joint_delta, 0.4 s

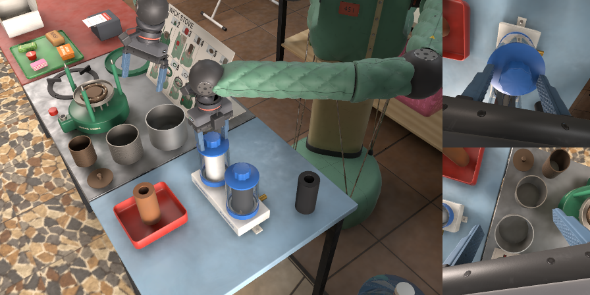R joints -11 98 19 119 -98 83 42, 643 -593 280, 32 -19 -93, -18 -97 13, 108. L joints 93 -7 -89 71 -88 91 129, 748 -352 193, 0 0 -100, -77 64 0, 67. Torso joints 667. Base. Camera 1513 -63 1002, -66 -23 -72, -28 96 -5

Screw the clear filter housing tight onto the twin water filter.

L503500496500506498806464 B500500500
